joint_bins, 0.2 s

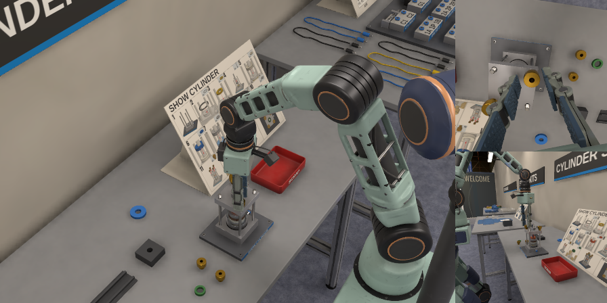R joints -32 20 -42 119 17 48 140, 428 -37 184, -1 -1 -100, -33 94 -1, 37. Torso joints 371. Camera -104 858 1289, 40 -62 -67, -85 -53 -1

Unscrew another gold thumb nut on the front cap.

129 128 129 128 128 128 125 30 128
